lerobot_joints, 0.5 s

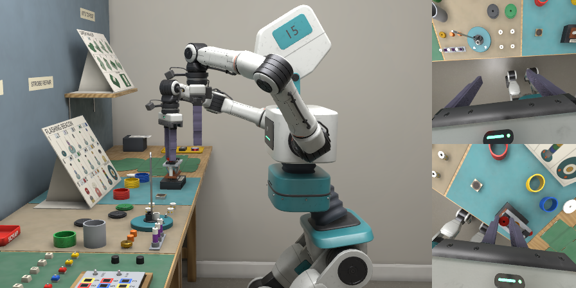R joints 107 31 -87 85 -76 103 -148, 493 -149 122, 0 0 -100, 41 -91 0, 29. L joints 147 36 -117 95 -46 98 -129, 397 193 242, 0 0 -100, 0 -100 0, 128. Torso joints 208. Base. Camera 414 1798 476, -5 -99 -15, -100 5 0
{"right_j1.pos": 106.6, "right_j2.pos": 30.5, "right_j3.pos": -86.7, "right_j4.pos": 84.9, "right_j5.pos": -76.5, "right_j6.pos": 102.7, "right_j7.pos": -147.9, "right_grip.pos": 22, "left_j1.pos": 147.3, "left_j2.pos": 36.5, "left_j3.pos": -117.0, "left_j4.pos": 94.8, "left_j5.pos": -45.7, "left_j6.pos": 98.2, "left_j7.pos": -129.5, "left_grip.pos": 100, "t1.pos": 207.8, "forward.pos": 0.0, "left.pos": 0.0, "turn_left.pos": 0.0}

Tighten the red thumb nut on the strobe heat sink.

{"right_j1.pos": 109.3, "right_j2.pos": 30.7, "right_j3.pos": -90.9, "right_j4.pos": 85.1, "right_j5.pos": -74.1, "right_j6.pos": 100.1, "right_j7.pos": -98.1, "right_grip.pos": 1, "left_j1.pos": 147.3, "left_j2.pos": 36.5, "left_j3.pos": -117.0, "left_j4.pos": 94.7, "left_j5.pos": -45.7, "left_j6.pos": 98.2, "left_j7.pos": -129.5, "left_grip.pos": 100, "t1.pos": 207.9, "forward.pos": 0.0, "left.pos": 0.0, "turn_left.pos": 0.0}
